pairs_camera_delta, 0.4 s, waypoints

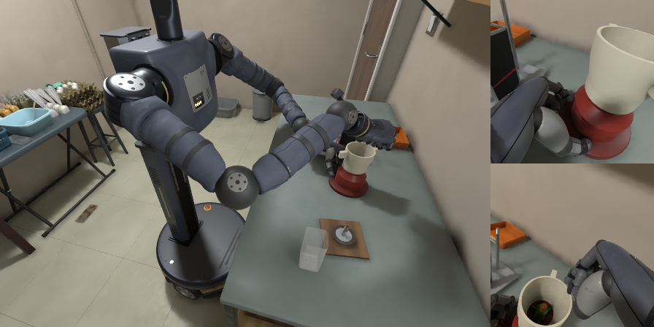R 394 -59 708, 32 49 81, 94 -24 -23, 0, tips 21 44 80, 18 48 125, 6 44 75, -10 40 66, -22 39 60. L 363 28 870, 22 97 -8, -96 21 -21, 47, tips 17 -4 124, 16 -88 126, 6 -44 73, -10 -41 65, -21 -40 59. Base. Camera 1428, -2 -77 -64

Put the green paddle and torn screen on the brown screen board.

R: position x=-19 y=+2 z=-5 rotation rx=+10.0 ry=+8.7 rz=+11.4 thumb thumb_x=+1 thumb_y=+0 thumb_z=+0 index index_x=+0 index_y=-1 index_z=+0 middle middle_x=+0 middle_y=+0 middle_z=+0 ring ring_x=+0 ring_y=+0 ring_z=+0 little little_x=+0 little_y=+0 little_z=+0 | L: position x=+0 y=+7 z=+4 rotation rx=+0.4 ry=-0.6 rz=+0.4 grip=-1 thumb thumb_x=-2 thumb_y=-2 thumb_z=+0 index index_x=-2 index_y=+0 index_z=+0 middle middle_x=+0 middle_y=+0 middle_z=-1 ring ring_x=+0 ring_y=+0 ring_z=+0 little little_x=+0 little_y=+0 little_z=+0 | base forward=+0 left=+0 turn_left=+0.0
